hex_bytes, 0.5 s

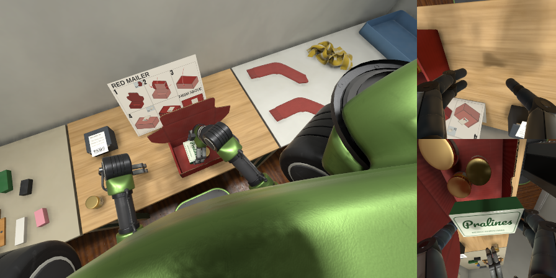R -67 739 257, -32 93 -17, 36 -5 -93, 94, tips 0 -55 145, 12 57 147, -12 57 147. L -320 769 163, 13 97 23, -93 20 -30, 68, tips 0 43 145, 12 -42 146, -12 -42 146. Base. Camera 885, 0 92 39, 100 0 0

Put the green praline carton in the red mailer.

74C78390481F7FC7805DD8008008008008008008008008008CFDB06CC65391E5A474B800800800800800800800800800800800800
